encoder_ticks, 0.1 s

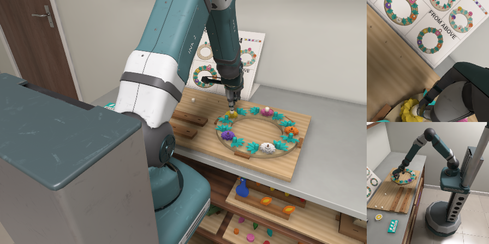R joints -5 38 110 -5 0, 629 63 77, 0 0 -100, 100 9 0, 0, tips 14 42 123, 17 53 125, 6 44 67. Torso joints 642. Base. Camera -195 -259 595, 69 46 -56, 54 -84 -3
1993,2486,3298,1987,2044,0,14,42,123,17,53,125,6,44,67,642,0,0,2048

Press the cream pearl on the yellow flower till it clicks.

1993,2495,3297,1979,2044,0,15,45,123,17,51,124,6,44,68,642,0,0,2048
